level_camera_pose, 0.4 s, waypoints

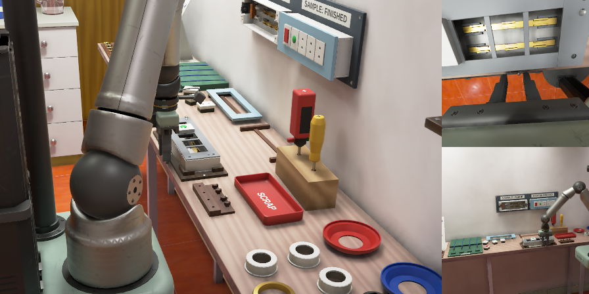R -121 592 1300, 0 100 0, 32 0 -95, 28. Base. Camera 619, 1 40 92, 100 -3 0
R470648575500600500532500405028 B500500500

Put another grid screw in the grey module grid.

R470652575500600500529500404028
